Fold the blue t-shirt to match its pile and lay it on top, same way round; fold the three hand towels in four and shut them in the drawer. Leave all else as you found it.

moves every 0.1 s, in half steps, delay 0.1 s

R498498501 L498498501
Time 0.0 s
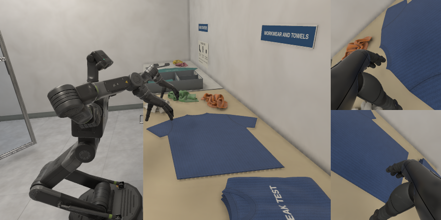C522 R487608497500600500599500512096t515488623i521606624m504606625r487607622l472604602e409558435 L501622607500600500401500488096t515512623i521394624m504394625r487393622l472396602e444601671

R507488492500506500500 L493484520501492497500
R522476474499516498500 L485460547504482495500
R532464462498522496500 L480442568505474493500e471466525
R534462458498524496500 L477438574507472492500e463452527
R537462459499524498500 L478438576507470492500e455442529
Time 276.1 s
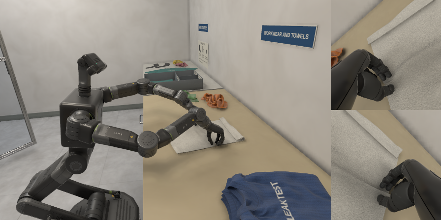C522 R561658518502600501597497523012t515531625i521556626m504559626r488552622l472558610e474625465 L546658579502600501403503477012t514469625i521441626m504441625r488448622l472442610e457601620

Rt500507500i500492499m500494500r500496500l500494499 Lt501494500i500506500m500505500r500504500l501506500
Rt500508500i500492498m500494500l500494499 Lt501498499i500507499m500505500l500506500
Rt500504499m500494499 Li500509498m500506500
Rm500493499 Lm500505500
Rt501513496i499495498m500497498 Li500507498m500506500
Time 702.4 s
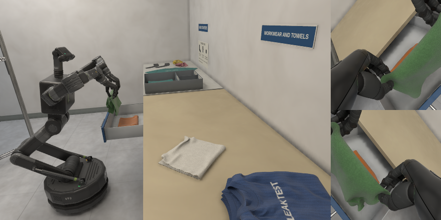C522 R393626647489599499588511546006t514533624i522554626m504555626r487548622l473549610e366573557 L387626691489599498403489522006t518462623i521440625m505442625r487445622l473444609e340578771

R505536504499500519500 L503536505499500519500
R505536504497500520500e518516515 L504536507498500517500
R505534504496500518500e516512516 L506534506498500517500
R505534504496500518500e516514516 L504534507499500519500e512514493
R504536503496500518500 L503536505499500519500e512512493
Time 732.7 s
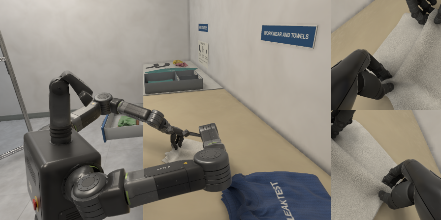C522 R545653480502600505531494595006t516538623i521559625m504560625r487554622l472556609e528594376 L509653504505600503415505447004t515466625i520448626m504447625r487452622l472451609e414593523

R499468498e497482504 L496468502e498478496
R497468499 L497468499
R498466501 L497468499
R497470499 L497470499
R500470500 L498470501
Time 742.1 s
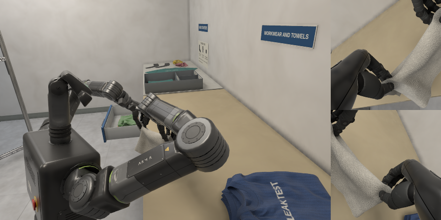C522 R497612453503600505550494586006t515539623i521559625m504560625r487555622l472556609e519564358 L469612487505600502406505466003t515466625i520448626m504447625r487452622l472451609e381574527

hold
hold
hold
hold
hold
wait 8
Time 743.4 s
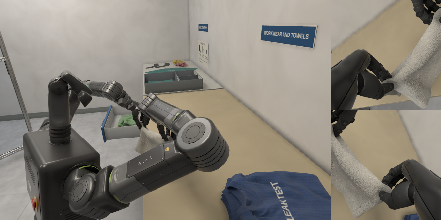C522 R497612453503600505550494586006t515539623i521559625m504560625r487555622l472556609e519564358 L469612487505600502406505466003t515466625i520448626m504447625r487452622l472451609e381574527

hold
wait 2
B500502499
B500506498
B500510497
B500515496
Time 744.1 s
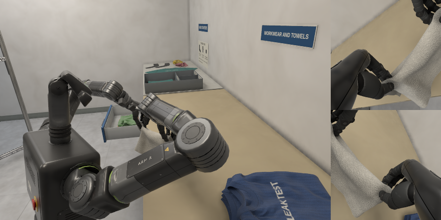C522 R497612453503600505551494586006t515539623i521559625m504560625r487555622l472556609e517564359 L468612487505600502406505466003t515466625i520448626m504447625r487452622l473451609e380574529

B499519495
B499524493
B499528492
B500532491
B500536490
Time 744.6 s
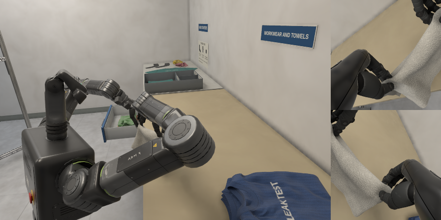C522 R490612460503600505552494585006t515539623i521559625m504560625r487555622l472556609e508564366 L463612495505600502405505468003t515466625i520448626m504447625r487452622l472451609e375574539

B500539488
B499544487
B499547487
B499551486
B499553485
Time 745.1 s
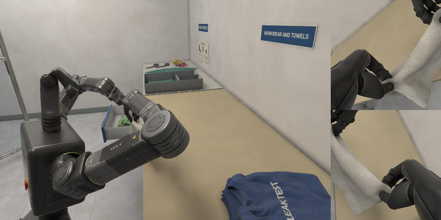C522 R479612473503600505556494583006t515539623i521559625m504560625r487555622l472556609e492564378 L453612509505600502404505472003t516466625i520448626m504447625r487452622l472451609e367574557

B499557483
B500559482
B500562482
B500565482
B499568481
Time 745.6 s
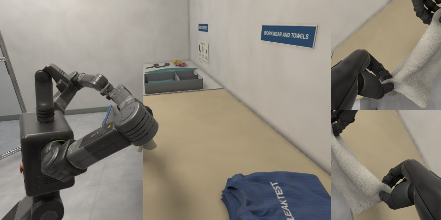C522 R464612491503600505561494579006t515539623i521559625m504560625r487555622l472556609e471564396 L440612528505600502403505478003t516466625i520448626m504447625r487452622l472451609e358574582

B499569480
B499571479
B500573478
B500575478
B500576478
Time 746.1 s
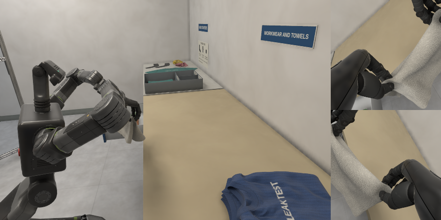C522 R448612514504600504567494574005t515539623i521559625m504560625r487555622l472556609e447564419 L427612553505600501401505486003t516466625i520448626m504447625r487452621l473451609e348574613

B500577478
B500578478
B499578478
B499578478
B500578477
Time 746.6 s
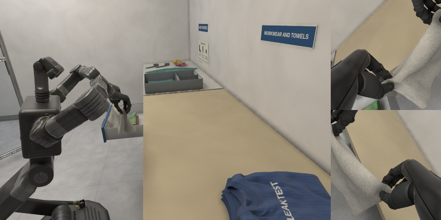C522 R432612541504600504572494569005t514539623i521558625m504560625r487555622l472556609e424564446 L414612582505600501400505493003t516466625i520448626m504447625r487452621l472451609e341574648

L500498500500500500500 B500579477
B500577477
B499576478
Ri499491497 B499576478
Lm500505498 B499575479
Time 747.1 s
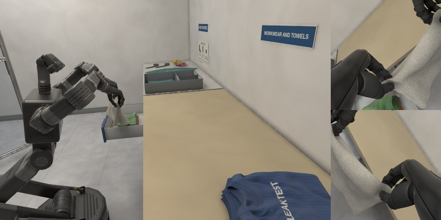C522 R419612569504600504578494563005t514539623i521558625m504560625r487555622l472556609e403564475 L404612611505600500400505501003t517466625i520448626m504448625r487452621l472451609e336574683

B500573479
B500571479
Lt500479493 B500570479
B499568481
Lm501505498 B499565482
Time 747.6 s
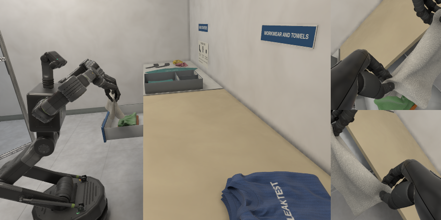C522 R408612595505600503582494557005t514539623i521558625m504560625r487555622l472556609e386564503 L397612639505600499401505509003t517466625i520448626m504448625r487452621l472451609e334574715

B499562482
B500560482
Lt500478492 B500557484
B500554485
B499551486
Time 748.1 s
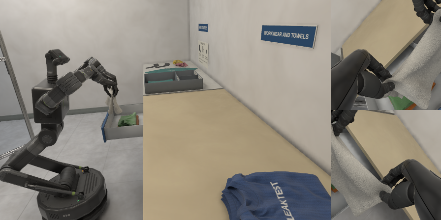C522 R401612619505600503585494552005t514539623i521558625m504560625r487555622l472556609e373564527 L392612662505600499401505515003t517466625i520447626m504448626r487453621l472451609e334574742

B499547486
B499543487
B500540488
B500537490
B499532491
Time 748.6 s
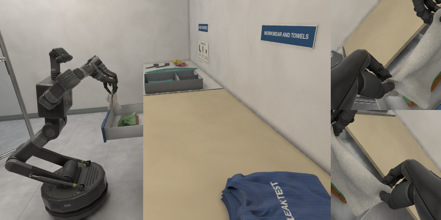C522 R396612636505600503588494548005t514539623i521558625m504560625r487555622l472556609e365564545 L389612680505600499402505520003t517466625i520447626m504448626r487453621l472451609e335574761

B499527492
B500523493
B500520494
B499515496
B499511497
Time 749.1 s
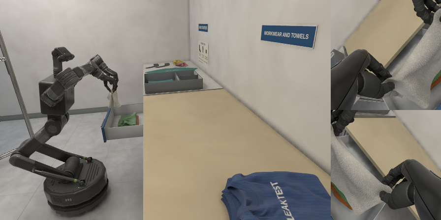C522 R394612645505600502589494545005t514539623i521558625m504560625r487555622l472556609e360564554 L388612690505600499403505522003t517466625i520447626m504448626r487453621l472451609e336574771

B500507498
hold
hold
hold
hold
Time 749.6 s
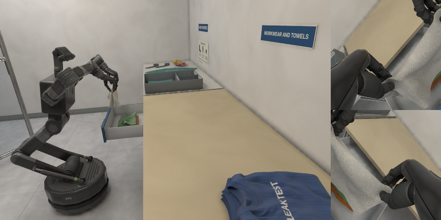C522 R394612647505600502589494545005t514539623i521558625m504560625r487555622l472556609e360564556 L388612692505600499403505523003t517466625i520447626m504448626r487453621l472451609e336574773

hold
hold
L498498501
hold
hold
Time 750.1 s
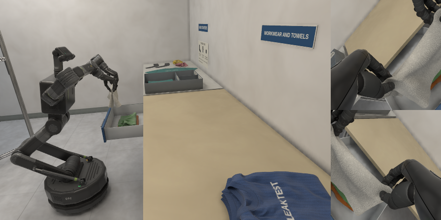C522 R393612647505600502589494545005t514539623i521558625m504560625r487555622l472556609e360564556 L388612691505600499403505523003t517466625i520447626m504448626r487453621l472451609e336574773

hold
hold
hold
hold
hold
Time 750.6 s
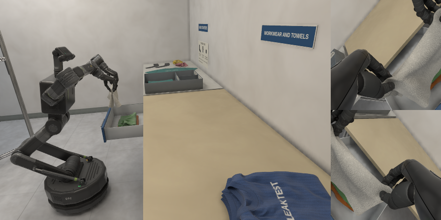C522 R393612647505600502589494545005t514539623i521558625m504560625r487555622l472556609e360564556 L388612691505600499403505522003t517466625i520447626m504448626r487453621l473451609e336574773

R497500499 L500500500
R500510500499500507500 L500510500499500507500
R503522501498500513500 L502524499499500514500
R504530500498500517500 L504532500498500517500
R504534500496500518500 L505532502500500516500
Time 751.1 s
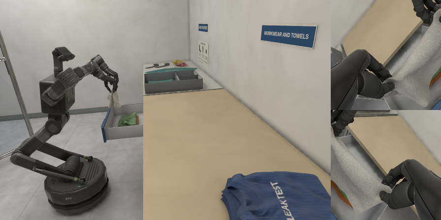C522 R394615647500600502589500545005t514539623i521558625m504560625r487555622l472556609e362566556 L388615691499600498403500522003t517466625i520447626m504448626r487453621l472451609e338576772

R503532501496500518500 L503530501500500516500
R501530502495498516500 L501530502500500516500
R503530501498500517500 L501532502499500519500
R503532501498500517500 L503530501499500519500
R503532501498500517500 L502532499498500517500
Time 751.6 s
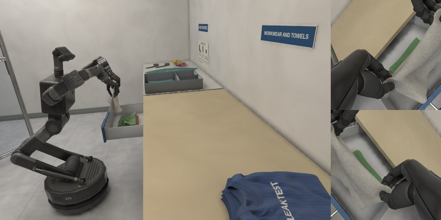C522 R394623648484599499588515545005t514539623i521558625m504560625r487555622l472556609e366570559 L389624692484599497404485522003t517466625i520448626m504449625r487453621l472451609e341580771

R503530501497498515500e514512513 L503532501500500516500
R502530499498500517500e513512511 L503532501500500516500e512510493
R502530499497500515500 L503530501500500516500
R502534499498500513500 L500532500498500513500
R500538500499500510500 L500538500499500510500
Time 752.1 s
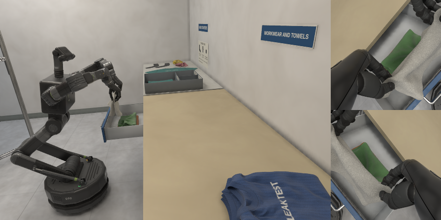C522 R395632648470595496585528545005t514539623i521557625m504560625r487554622l472556609e369573561 L389632692470595496407471523002t517466625i520448626m504449625r487453621l472451609e345583770

R500540500499500507500r500499500 L500538500499500507500
R499538498499500507500 L500538500499500507500
R499540498499500507500 L498540501499500507500
R500538500499500507500 L498540501499500507500
R500538500498500505500e509512509 L498538501499500507500
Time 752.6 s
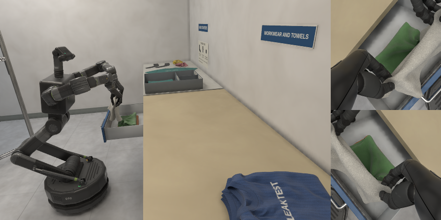C522 R395642648463593496582535545005t515539623i521557625m504560625r487554622l472556609e372579562 L389643692463593495409465523002t517466625i520448626m504449625r487453621l472451609e347589769

R499536498498500505500 L500536500499500507500e506514499
R499522498 L498522501
R499508498
R497498499500500500500 L497498499
hold
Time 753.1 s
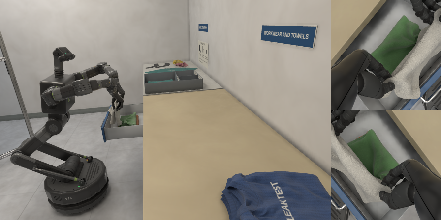C522 R395649648460592495581538544005t515539623i521557625m504560625r487554622l472556609e373581563 L389649692460591495411462523002t517466625i520448626m504449625r487453621l472451609e347591769

hold
R499498498
hold
hold
hold
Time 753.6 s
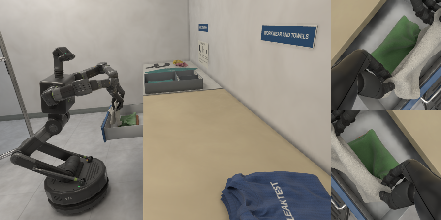C522 R395649648460591495581538544005t515539623i521557625m504560625r487554622l472556609e373581563 L389649692460591495411462523002t517466625i520448626m504449625r487453621l472451609e348591769

hold
hold
hold
hold
hold
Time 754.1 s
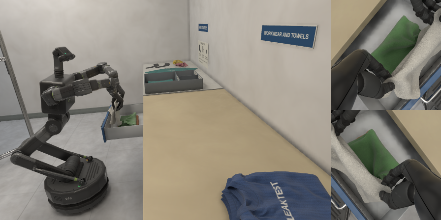C522 R395649648460591495581538544005t515539623i521557625m504560625r487554622l472556609e373581563 L389649692460591495411462523002t517466625i520448626m504449625r487453621l472451609e348591769

hold
hold
hold
hold
hold
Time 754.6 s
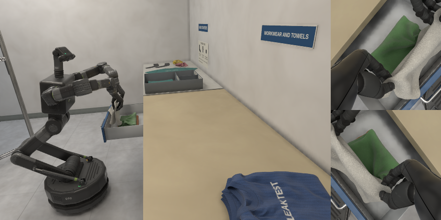C522 R395649648460592495581538544005t515539623i521557625m504560625r487554622l472556609e373581563 L389649692460591495411462523002t517466625i520448626m504449625r487453621l472451609e348591769

hold
hold
hold
R490504499499500503500 L497502499499500503500
R482510496498500505500 L496508500500500504500
R477512496499500507500 L496512500499500507500
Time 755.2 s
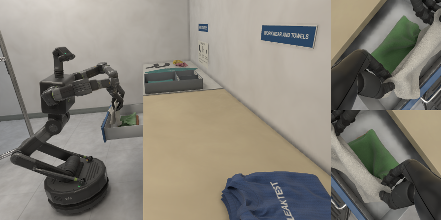C522 R394649648459591495581539544005t515539623i521557625m504560625r487554622l472556609e374581563 L389649692459591495411461523002t517466625i520448626m504449625r487453621l473451609e348591769

R477512496499500507500 L494512501499500507500
R476512497499500507500 L493514499499500507500
R477512496498500505500 L496512500
R495508498 L504508500499502503500
R513504499 L513504502
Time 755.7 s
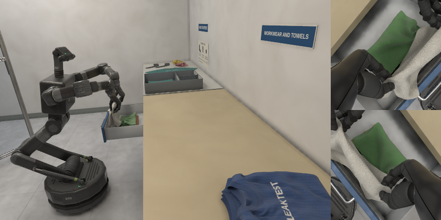C522 R388653647454589494578544544005t515539623i521557625m504559624r487554622l472556609e374583563 L388653691454589494413457524002t517466625i520448626m504449625r487453621l472451609e349593768

R524502503 L518502504500500500500
R526502502 L518502504
R524502503501500497500 L518500504
R524500503 L517500502501500497500
R524500503 L520500503
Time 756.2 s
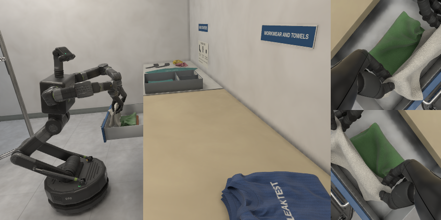C522 R394654648455589494579543544005t515539623i521557625m504559624r487554622l472556609e375585565 L393654692454589494413457524002t517466625i520448626m504449625r487453621l472451609e350594767

R526500502 L519502501
R526502502501500497500 L520502503501500497500
R524504503e505502509 L520504503
R524504503500500496500e505500509 L520504503501500497500
R524504503500500496500e506500511 L520506503500500496500e507498492
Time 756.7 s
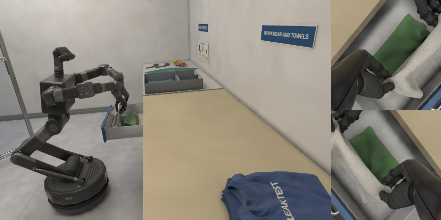C522 R401655649456589495579542544005t515539623i521557625m504559624r487554622l472556609e377586567 L398655693456590494412458524002t517466625i520448626m504449625r487453621l472451609e352595765

R524506503500500496500 L520506503e507500492
R522504502500500496500 L520502503502500495500
R522506502500500496500 L518504504
R523504501502500495500 L520506503500500496500
R524508503501500493500 L522510502501500493500
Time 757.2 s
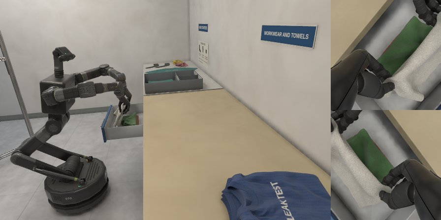C522 R408657649459591495581539544004t515539623i521557625m504559624r487554622l472556609e378587569 L404657693459591495411461523002t517466625i520448626m504449625r487453621l472451609e353596764

R524510503502500492500 L522512502501500490500
R524514503501500490500 L521512505501500490500
R523514501501500490500 L520512503501500490500
R522514502500500488500 L520514503501500490500
R523514501500500488500 L520514503501500490500
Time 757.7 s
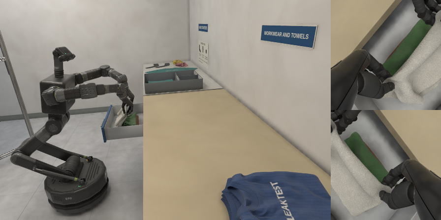C522 R414661650466594496583532545004t515539623i521557625m504560625r487554622l472556609e379589570 L410661694466594496408468523002t517466625i520448626m504449625r487453621l472451609e354598763

R521514500500500488500 L520514503500500488500
R519516501502500487500 L517516502502500487500
R514518501502500487500 L513518502501500486500
R514518501502500487500 L513518502501500486500
R514516501501502486500e503504505 L514518504502500487500
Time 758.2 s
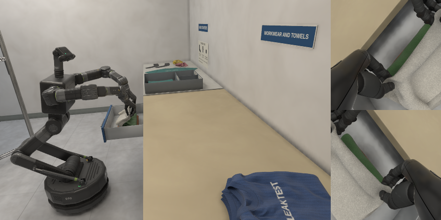C522 R420666651476597497586523545004t515539623i521558625m504560625r487554622l472556609e380592571 L415666695476597497405477523002t517466625i520448626m504448626r487453621l473451609e354601763

R516518500501500486500e503504505 L514518501502500487500e503504496
R514520501502500483500 L513520502503500485500m500505497
R513522499502500483500 L513520502502500483500
R512524500502500483500 L511524503502500483500
R512520500502500483500 L510522501502500483500
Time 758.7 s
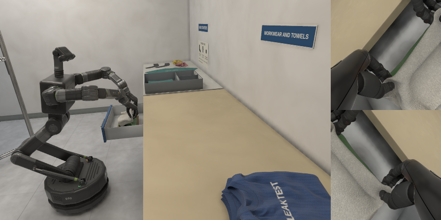C522 R425671651489599498588511545004t515540623i521558625m504560625r487554622l472556609e380594571 L420671695488599499403489523002t517465625i520447626m504448626r487453621l473451609e354603763

R504514500 L505514502500500488500
hold
hold
hold
L497498499
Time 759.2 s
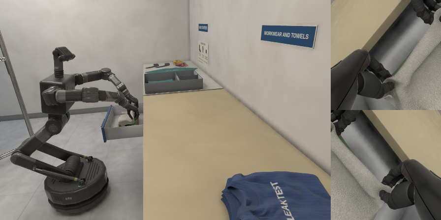C522 R426674652495600499589505545004t515540623i521558625m504560625r487554622l472556609e380596571 L421674696495600499403495522002t517465625i520447626m504448626r487453621l473451609e354605764

hold
L500498500502500499500
R502500499501500497500 L503498501501500497500
R503500501502500495500 L504500503502500495500
R504502500502500495500 L505502502502500495500
R503500501500500496500 L505502502502500495500
R504502498500500496500 L505500502500500496500
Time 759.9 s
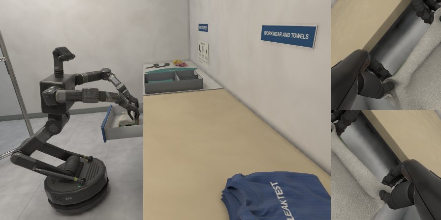C522 R427674652498600500589502545004t515540623i521558625m504560625r487554622l472556609e380597571 L423675696498600500403498522002t517465625i520447626m504448626r487453621l473451609e354606763

R502500499499500494500 L504500503500500496500
hold
R500498500501500497500 L501498502501500497500
hold
R499498498
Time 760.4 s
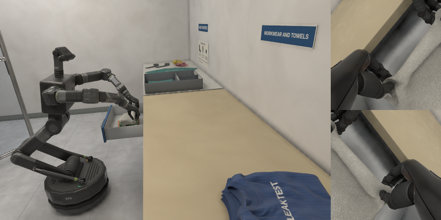C522 R428675652500600500589500545004t515540623i521558625m504560625r487554622l472556609e380597571 L424675696500600500403500522002t517465625i520447626m504448626r487453621l472451609e354606764

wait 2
Rt501510497i500492498m500496499r500500499l500501500 Lt500481493i500513495m500504497r500499500l500499500
Rt501501499i500499499m500501500r500506500l500506500 Lt499492497i501500500m500496499r500491501l499494501
Rt500490501i500507500m500507500r501507499l500511500 Lt498505499i501490500m500489500r500484501l498481501
Rt500485502i500510500m500509500r501511500l499512500 L497498499t497511500i499486500m500485500r500483501l500480500
Rt499485502i500510500m500508500r500509500l500510500 Lt498512500i499485499m500487500r501490499
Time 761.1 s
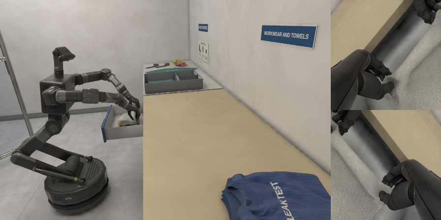C522 R428675652500600500589500545018t515532624i521564625m504566625r488562621l472566609e380597571 L424675696500600500403500522016t516469624i521438627m504437625r487438622l471435610e354606764

Rt500488501i500505500m500503500r500508500 Li499492498m500493500r501492499l501494499
Rt500492500 Lt500503500i500498499
Rt500495500r500502500 Lt501500500i500501499r500497500
Lt500499500
Rt500499500
